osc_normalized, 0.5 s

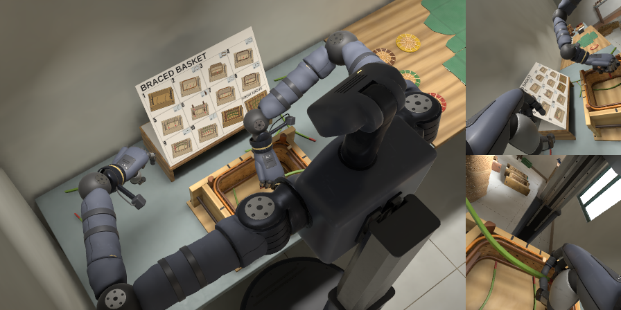R 290 -6 940, -2 2 -100, -98 21 2, 0, tips 17 36 106, 19 54 108, 7 45 63, -10 43 56, -21 38 54. L 439 316 1142, 14 -28 -95, -40 86 -31, 22, tips 15 -21 124, 15 -73 125, 6 -43 74, -10 -41 66, -21 -39 59. Base. Camera -274 554 2410, 42 -30 -86, -59 -81 0

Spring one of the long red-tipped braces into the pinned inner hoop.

[-0.020, 0.537, -0.118, 0.010, 0.011, 0.509, 1.00, 0.000, 0.000, 0.000, 0.000, 0.000, 0.000, 0.000, 0.000, 0.000, 0.000, 0.000, 0.000, 0.000, 0.000, 0.000, 0.000, 0.002, -0.001, 0.000, 0.000, 0.000, 0.53, 0.000, 0.000, 0.000, 0.000, 0.000, 0.000, 0.000, 0.000, 0.000, 0.000, 0.000, 0.000, 0.000, 0.000, 0.000, 0.000, 0.000, 0.000]
